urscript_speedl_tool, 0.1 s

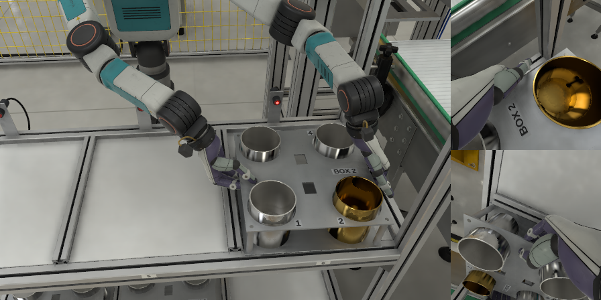R 62 644 585, 94 23 -23, -23 97 5, 0, tips 16 42 120, 25 55 121, 8 55 123, -12 56 119, -27 61 108. L 302 671 592, -39 89 -25, -92 -39 4, 0, tips 64 -96 80, 21 -54 96, 5 -54 100, -12 -50 95, -28 -48 84. Camera 733, 1 68 73, 100 -1 0

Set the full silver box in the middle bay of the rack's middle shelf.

speedl(in_tool([0.000, -0.024, -0.006, 0.00, 0.00, 0.00]), a=5) # right
rq_move(255) # right
set_thumb([0.000, 0.000, 0.000]) # right
set_index([0.000, 0.000, 0.000]) # right
set_middle([0.000, 0.000, 0.000]) # right
set_ring([0.000, 0.000, 0.000]) # right
set_little([0.000, 0.000, 0.000]) # right
speedl(in_tool([0.014, 0.011, -0.034, 0.00, 0.00, 0.00]), a=5) # left
rq_move(255) # left
set_thumb([0.000, 0.000, 0.000]) # left
set_index([0.000, 0.000, 0.000]) # left
set_middle([0.000, 0.000, 0.000]) # left
set_ring([0.000, 0.000, 0.000]) # left
set_little([0.000, 0.000, 0.000]) # left
